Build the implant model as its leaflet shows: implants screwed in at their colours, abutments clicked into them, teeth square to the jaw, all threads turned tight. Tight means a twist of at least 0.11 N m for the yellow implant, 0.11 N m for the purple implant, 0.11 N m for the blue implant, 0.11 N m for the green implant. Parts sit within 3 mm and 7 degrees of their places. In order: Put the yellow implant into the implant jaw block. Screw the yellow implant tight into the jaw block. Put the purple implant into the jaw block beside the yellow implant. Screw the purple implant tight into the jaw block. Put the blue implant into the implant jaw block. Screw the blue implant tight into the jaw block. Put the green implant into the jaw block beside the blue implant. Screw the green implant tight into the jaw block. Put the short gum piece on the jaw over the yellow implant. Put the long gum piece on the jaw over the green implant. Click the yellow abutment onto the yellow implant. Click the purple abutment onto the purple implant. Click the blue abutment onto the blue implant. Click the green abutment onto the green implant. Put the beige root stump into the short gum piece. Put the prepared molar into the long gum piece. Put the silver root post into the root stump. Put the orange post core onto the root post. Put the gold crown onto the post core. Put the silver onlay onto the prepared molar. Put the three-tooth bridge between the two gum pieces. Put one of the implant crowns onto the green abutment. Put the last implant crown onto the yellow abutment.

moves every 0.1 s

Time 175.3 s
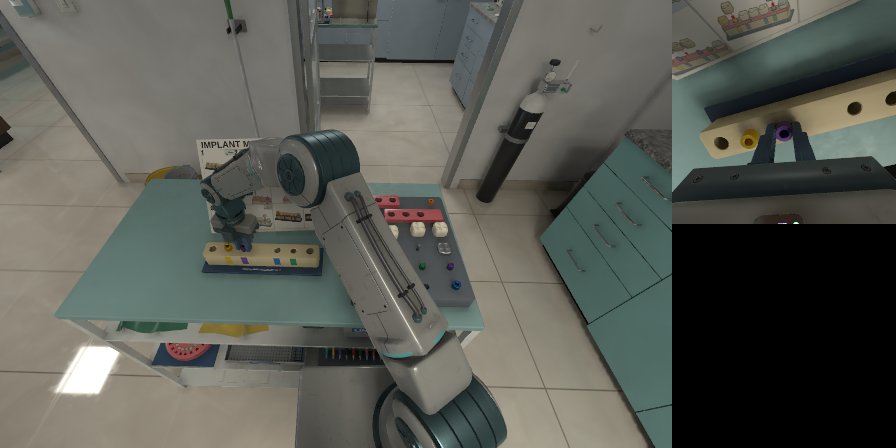C548 R433667376499600500597501477021e493562332

R501500500500561499500
R501500500500561498500
R501500500499561498500
R501500500499560499500
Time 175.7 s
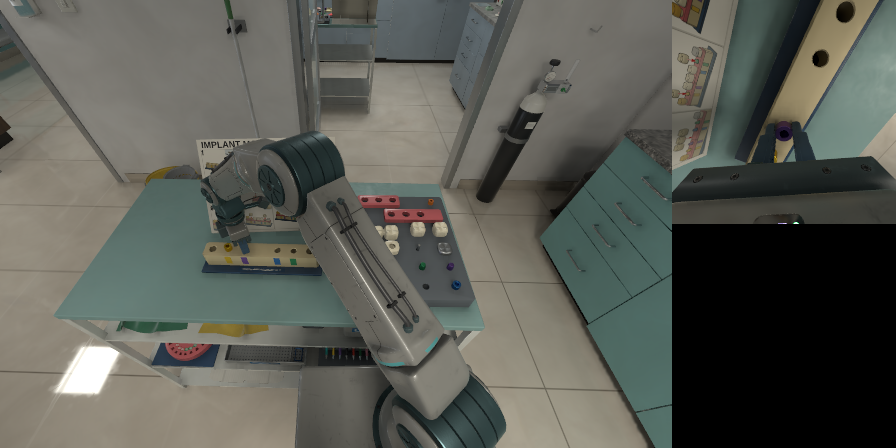C548 R433667376500600500539500408021e488561327

R501500500500560499500e483499485
R501500500500560499500
R501500500500560499500
R501500500499560499500
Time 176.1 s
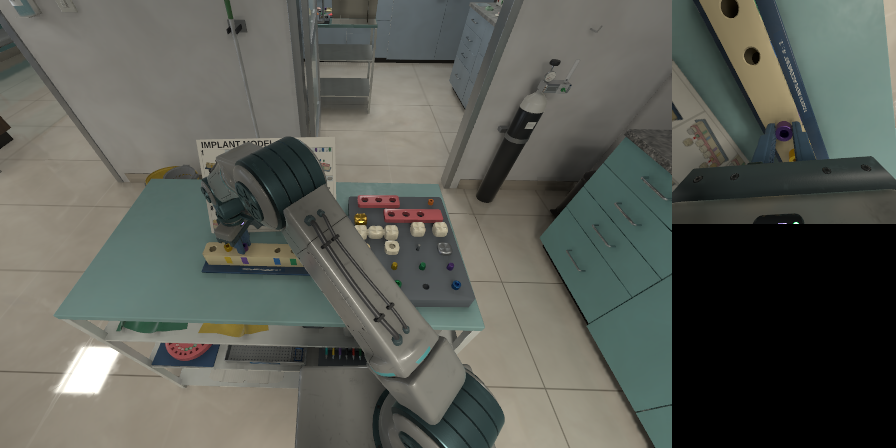C548 R433667376499600500468500405021e482560322

R501500500499561499500
R501500500499561499500
R501500500500560499500
R501500500500560499500
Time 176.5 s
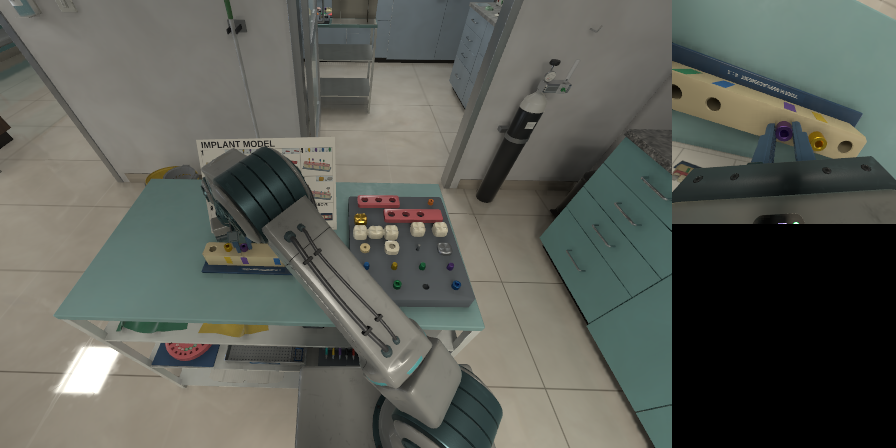C548 R433667376499600500405499470021e477561317

R501500500500560499500e483506485
R501500500500560499500
R501500500500560499500
R501500500500561499500
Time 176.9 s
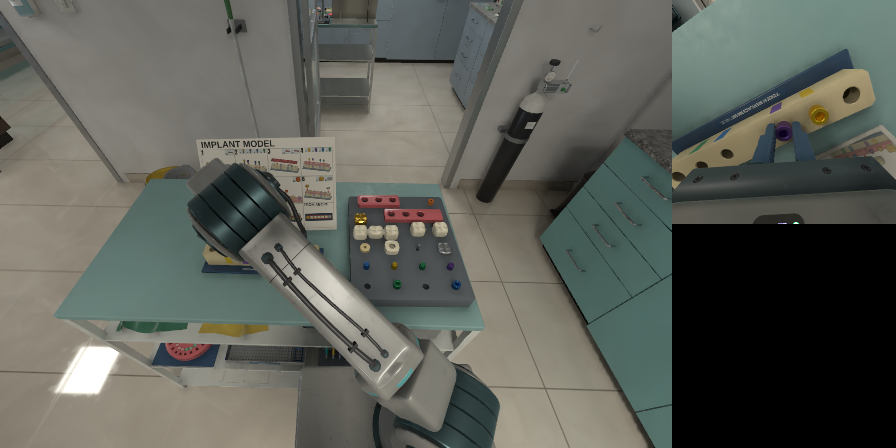C548 R433667376499600500409499541021e471563311

R501500500500561499500
R501500500499560499500
R501500500499560499500
R500500500500560498500
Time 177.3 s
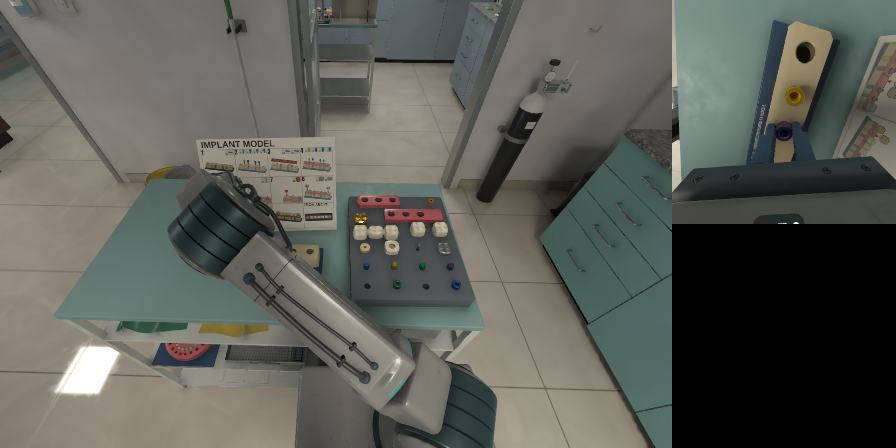C548 R433667376499600500479500598021e466566307

R500500500500561498500e485513487
R500500500500561499500
R500500500500559500500
R500500500500549500500
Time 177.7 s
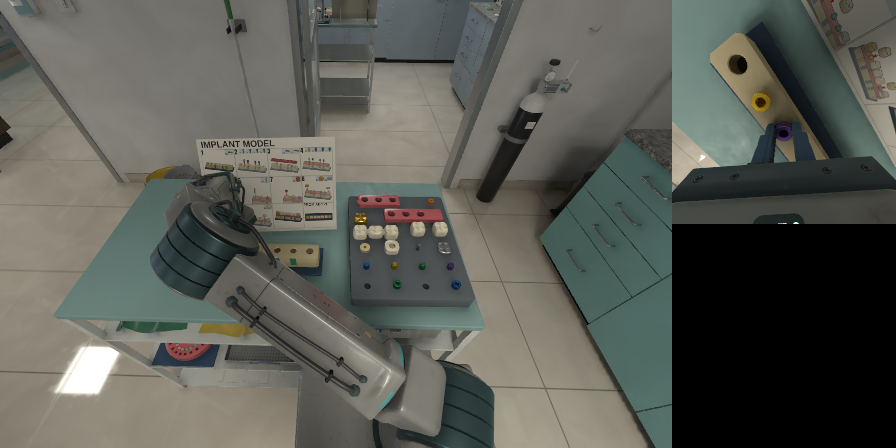C548 R433667376500600500557500582021e461570302

R501500500500538499500
R501500500500522500500
hold
hold
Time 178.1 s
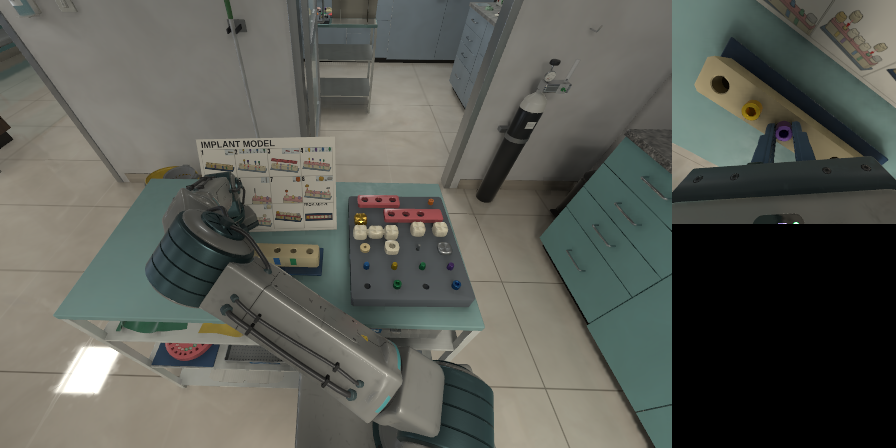C548 R433667376500600500576500565021e459572300

hold
R500499500500501500513
hold
R500500500
hold
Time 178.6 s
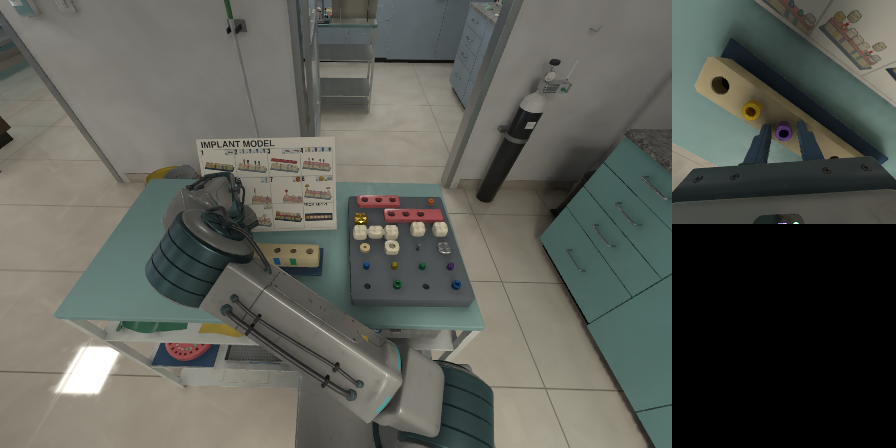C548 R433667376500600500576500565034e459572300

hold
hold
R503489500500494500500e501495497
R508479499500487500500
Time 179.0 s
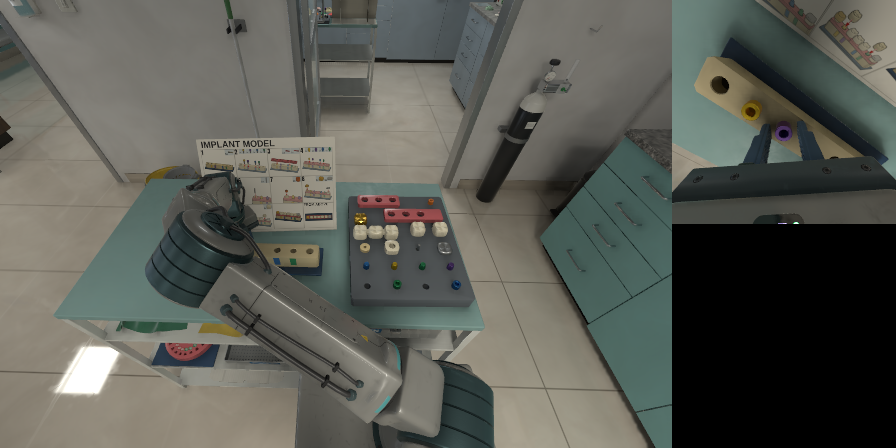C548 R433667376500600500575500566034e459571300

R524477495500475500500
R542486491500466500500
R554493490500464500500
R557497489500468500500
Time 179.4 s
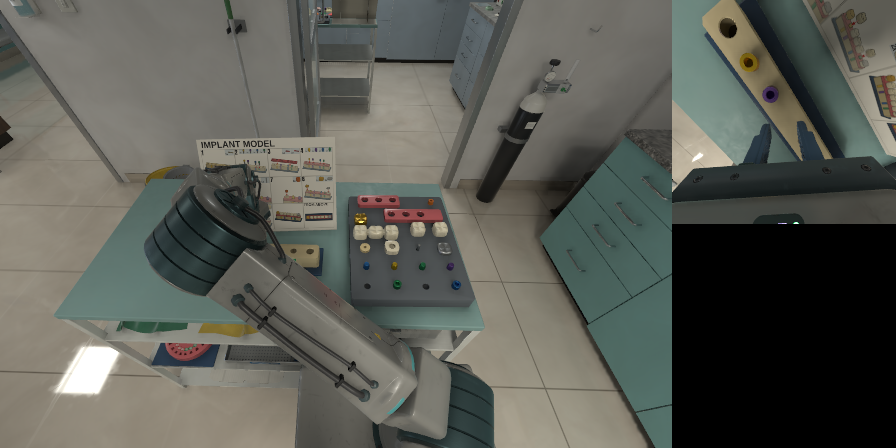C548 R444660374500600500548500588034e467559299

R557499489500471500500
R556500489500471500500
R557500490500471499500
R557500489500471499500
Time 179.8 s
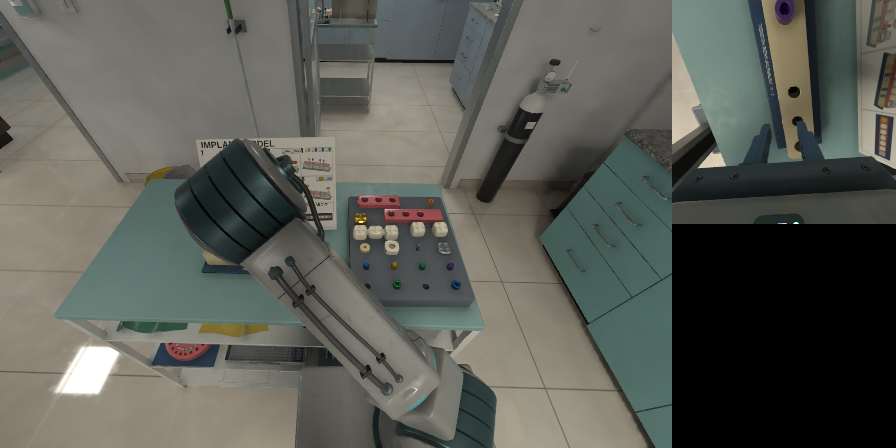C548 R469660369500600501504499600034e480547300

R556499489499472500500
R556499489499471500503
R556499490500471500500
R556500489500471500500e534484505
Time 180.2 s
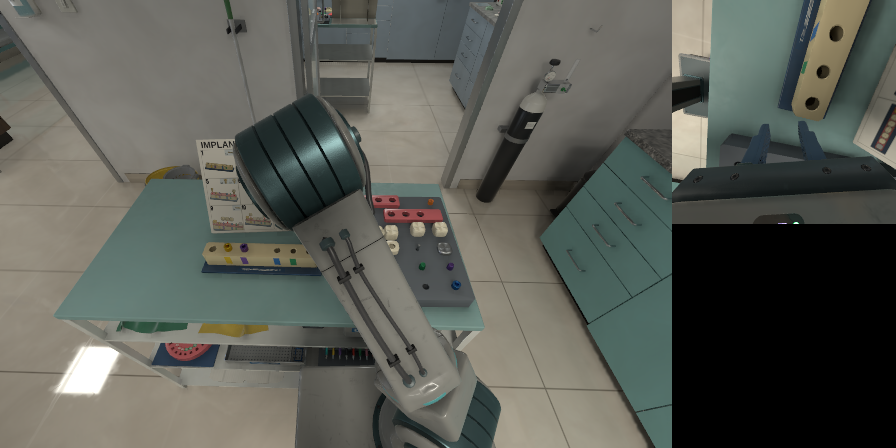C548 R492660365500600501465499594037e494538303

R557499489500471500500
R557500489500470500500
R556500490500470500500
R556500490500470500500
